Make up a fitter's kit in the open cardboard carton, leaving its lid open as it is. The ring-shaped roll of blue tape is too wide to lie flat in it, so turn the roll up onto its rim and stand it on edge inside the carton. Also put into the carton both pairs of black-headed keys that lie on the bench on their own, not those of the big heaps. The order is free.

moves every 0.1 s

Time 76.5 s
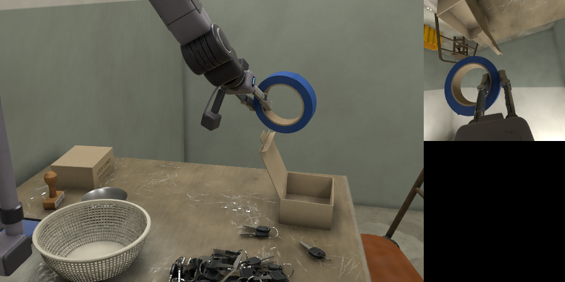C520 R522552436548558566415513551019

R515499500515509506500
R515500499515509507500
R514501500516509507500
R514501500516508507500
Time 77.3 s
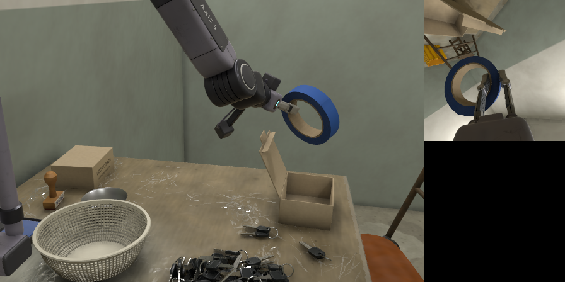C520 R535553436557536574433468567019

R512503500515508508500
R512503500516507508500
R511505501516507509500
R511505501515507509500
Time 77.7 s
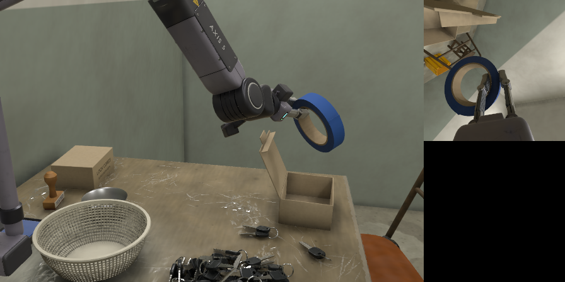C520 R540554437561526575446444563019

R510504501515507509500
R509505501515507509500
R509505501515507509500
R509506501515506509500
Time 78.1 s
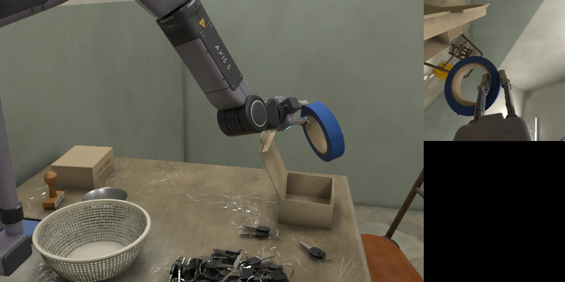C520 R544557437566518573462424553019

R508506501515506509500
R507506502515506510500
R507506502515506510500
R507506502516505510500
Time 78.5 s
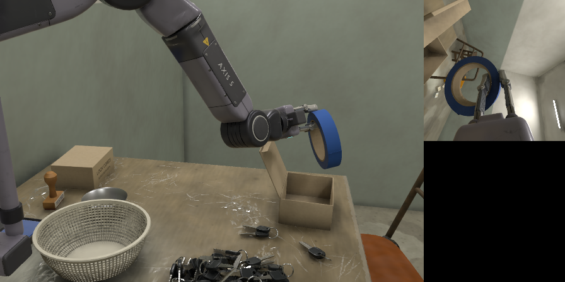C520 R548559438571511570478410537019

R506507501516505509500
R506507501515505509500
R505507501514505509500
R504507501512504507500
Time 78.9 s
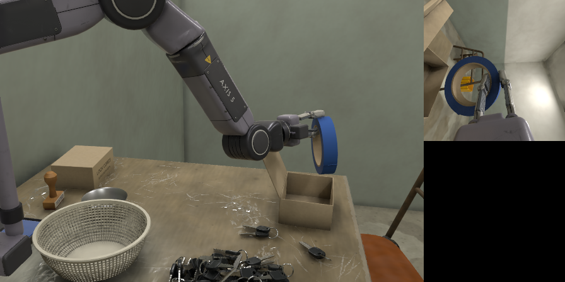C520 R550562438575506566494401516019

R504509500510503506500
R503510500507502504500
R501508500504501502500
R500504500
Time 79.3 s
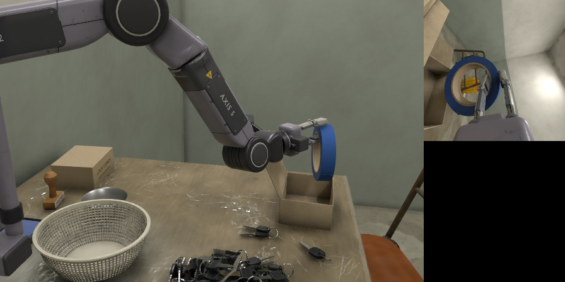C520 R551566438577503564500400505019

R500503500
hold
hold
hold
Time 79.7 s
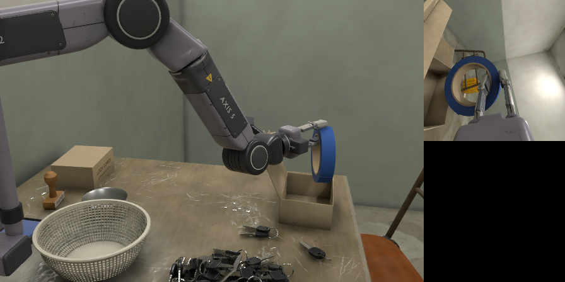C520 R551567438577503564500400504019

R497513500495500500500
R495526501491499500500
R496530501493499499500
R499528501
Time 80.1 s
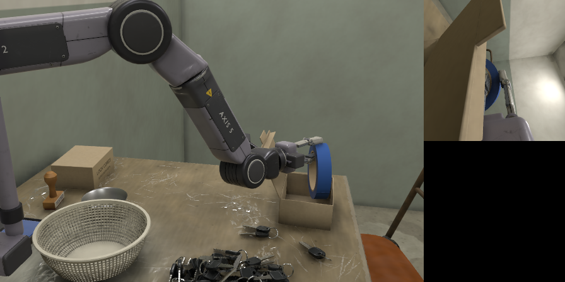C520 R550577438576508564499401513019

R500523500499500500500
R500518500
R500512500
R499508500
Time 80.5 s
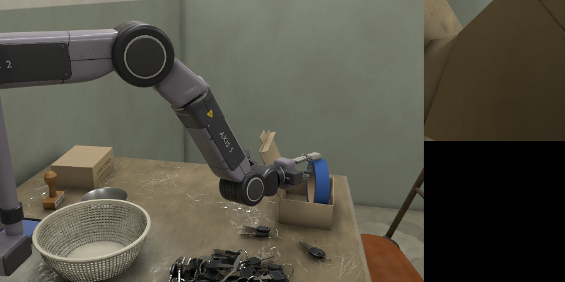C520 R550584439576509564500401514019

R500503500
hold
hold
R500502500500500500525
hold
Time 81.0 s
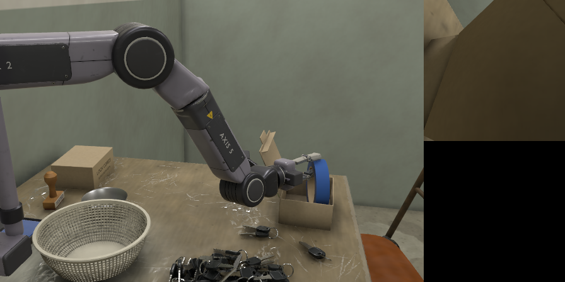C520 R550585439576509564500401514022

hold
hold
hold
hold
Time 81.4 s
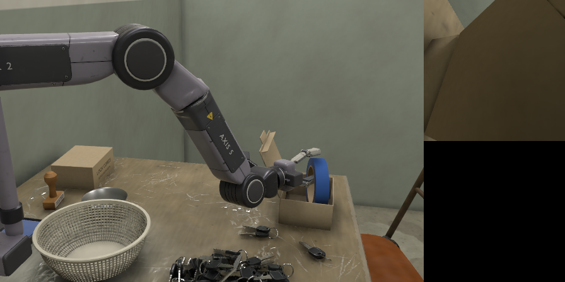C520 R550585439576509564499401514044

R498500498
R489498492
R481496486500501501500
R479494482501504503500
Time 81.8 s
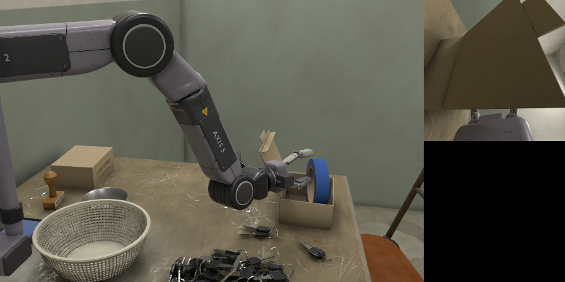C520 R544584434577510563501401514044

R480493480502508505500
R486492483503512507500
R492492487504515508500
R496493488504516508500
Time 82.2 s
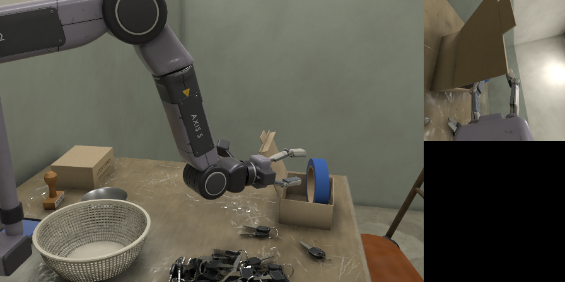C520 R539580427586515548513401508044

R497494488504516508500
R497494489505517507500
R497494490506517506500
R498495491506517505500
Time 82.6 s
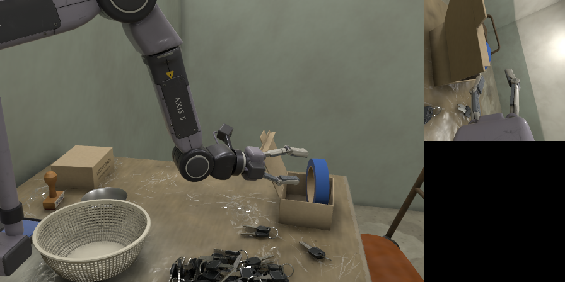C520 R537578423594521527524403495044

R499495491506517504500
R499496491507517504500
R499496491508517503500
R499496492508517502500
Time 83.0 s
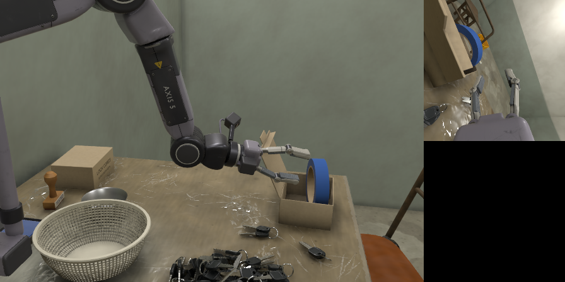C520 R537576419597524505525406479044

R500496492508516502500
R500497493509516502500
R499498494510516502500
R499498494510516502500
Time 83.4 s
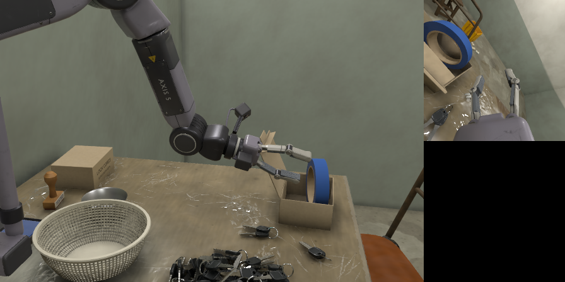C520 R537575416595528485520411460044

R500498494510515501500
R500499494511515501500
R500500494511515501500
R500499495511515501500
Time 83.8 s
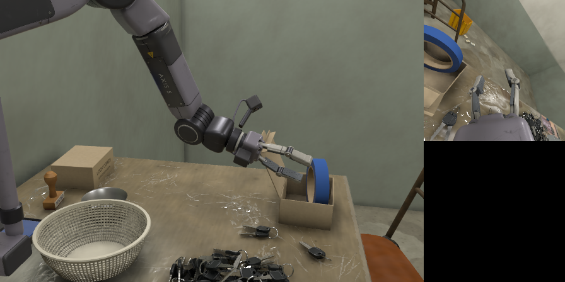C520 R537574413589533469510419443044

R500500496511514501500
R500500496512514500500
R500500495512514500500
R500500496512514500500
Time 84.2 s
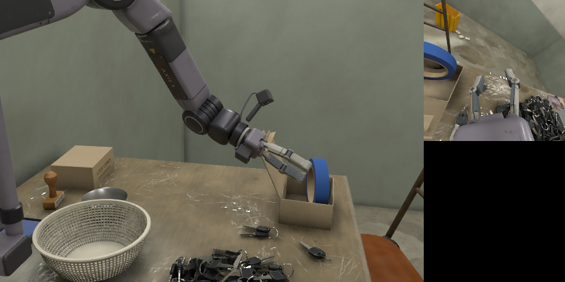C520 R537574411581540457496430428044

R500501497512514500500
R500502497512514501500
R501502497512514501500
R501502496512514500500
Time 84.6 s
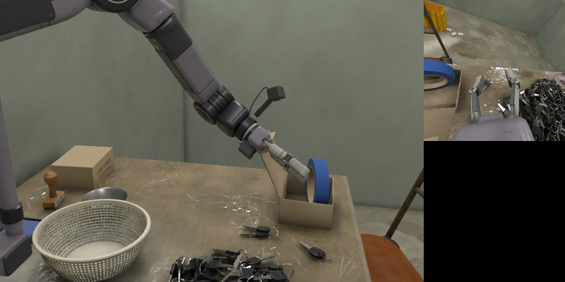C520 R537575410571549449480444419044

R501502497512514500500
R500502497513513500500
R500503498513513500500
R501503498513514500500
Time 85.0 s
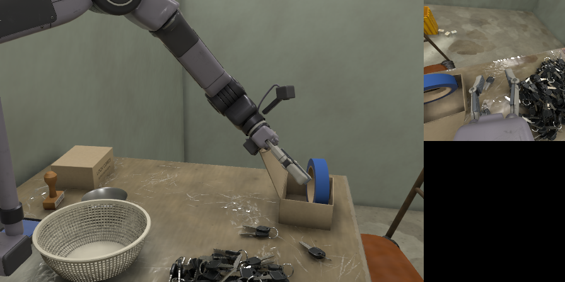C520 R537576409560559446463461416044

R501503498512514501500
R501504498512513501500
R501505499513513500500
R501505499513513501500
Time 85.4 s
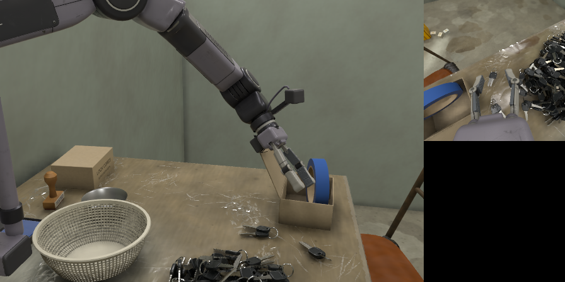C520 R537578408548569447446476420044

R501505499513513501500
R501505499513513501500
R502506500513513501500
R502508500513513502500
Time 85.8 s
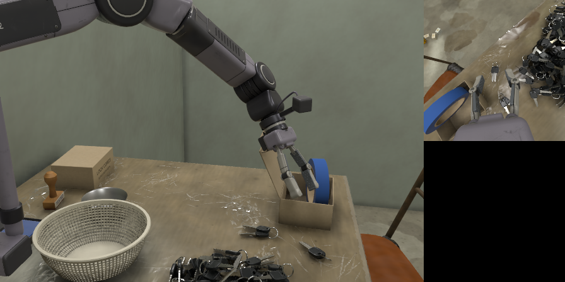C520 R538581408537580453431490429044

R501509500512512502500
R502509500511511502500
R502510500510510501500
R503512499508508501500
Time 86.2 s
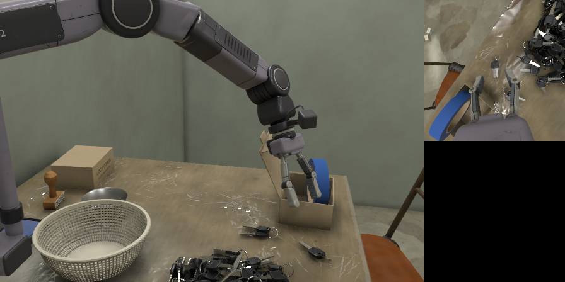C520 R539585408528588461420499440044

R504512498506505501500
R502509497
R501505498501501500500
R501503499
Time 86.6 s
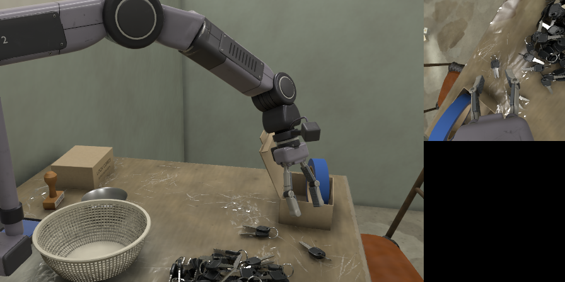C520 R540588407526589464418501443044

hold
hold
hold
R504512495499499499500
R508524489
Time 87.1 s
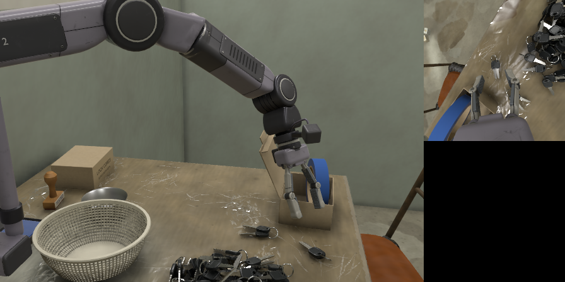C520 R540590406527589463418501443044

R509529488499500499500
R508528490499500499500
R506524492
R504519495
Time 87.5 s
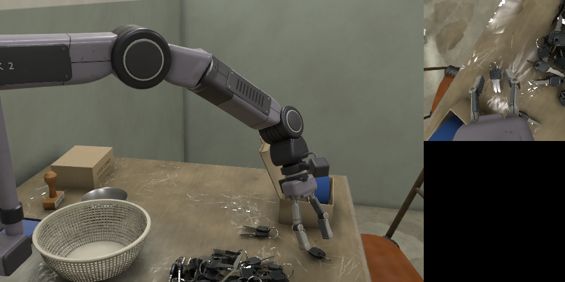C520 R544602402528588462418501443044

R503514497
R502510498
R501505499
hold
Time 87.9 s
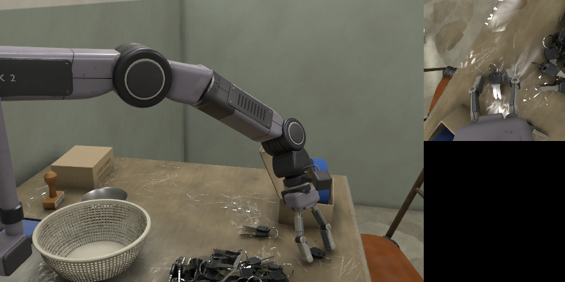C520 R544606401528588462418501443045

hold
R500502499500499499460
R500502499500499499460
R500502499500500500460
